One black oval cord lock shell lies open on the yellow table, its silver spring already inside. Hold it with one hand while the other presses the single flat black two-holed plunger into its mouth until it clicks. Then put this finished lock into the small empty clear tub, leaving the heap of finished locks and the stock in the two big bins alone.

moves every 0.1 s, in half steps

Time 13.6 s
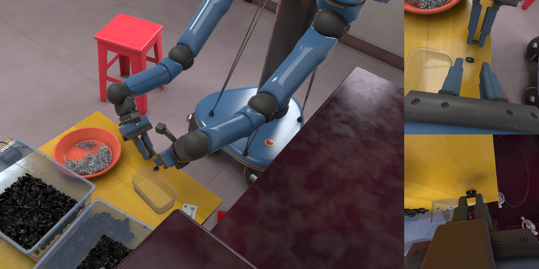C548 R477742444549566443575500566015e498710540 L488731432458581542571500571031e567699464

R487432519472488490500 L499502502
R491434514468486494500 L494516506502496501500
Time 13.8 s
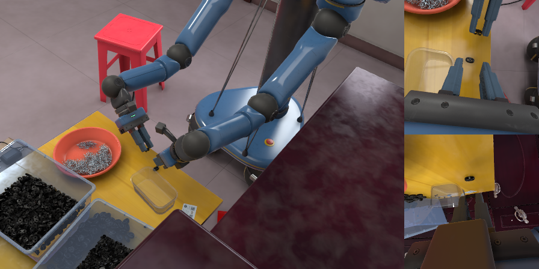C548 R476735446554558439572505569015e496710542 L488731432458581541571500571031e567699464

R492438510468484495500 L487534514505494504500
R493440508467486497500 L479558525506492506500
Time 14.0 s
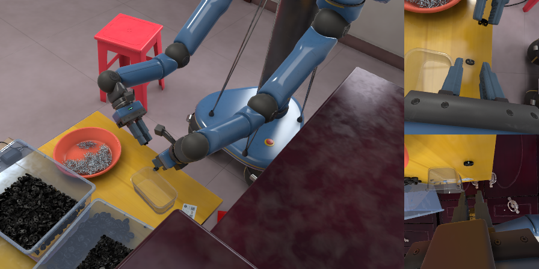C548 R475728447559549436568512572015e494710543 L486735434456580542569500572031e567701466

R493440508465488497500 L473574529506490506500
R495442509467488497500 L479564525505494504500
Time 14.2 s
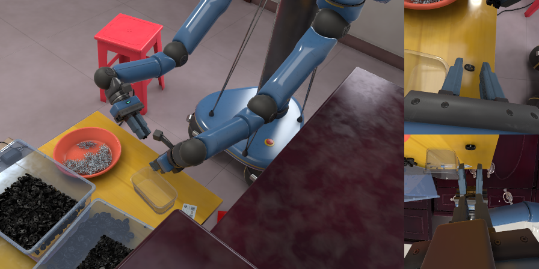C548 R474723448562542434566519573015e493710544 L484741436454578542567500574031e567704468

R495448509469490498500 L489544513
R496464505479492499500 L496524505
